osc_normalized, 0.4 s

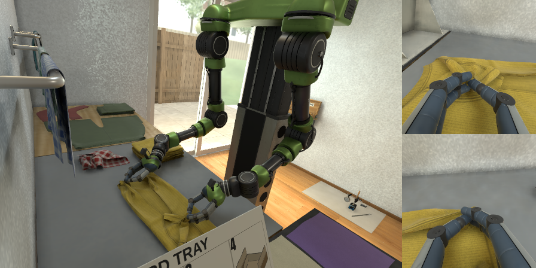R 508 -129 855, 90 9 -42, 10 -99 0, 0, tips 0 -1 144, 12 -5 144, -12 7 147. L 398 178 864, 90 9 -42, 11 -99 1, 0, tips 0 6 144, 12 -3 146, -12 -3 146. Base. Camera 752 614 1382, -59 -73 -36, -80 59 12

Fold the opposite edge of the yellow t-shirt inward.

[0.008, 0.006, -0.002, 0.000, 0.000, 0.000, 1.00, 0.000, 0.000, 0.000, 0.000, 0.000, 0.000, 0.000, 0.000, 0.000, 0.006, 0.001, -0.004, 0.000, 0.000, 0.000, 1.00, 0.000, 0.000, 0.000, 0.000, 0.000, 0.000, 0.000, 0.000, 0.000, 0.000, 0.000, 0.000]
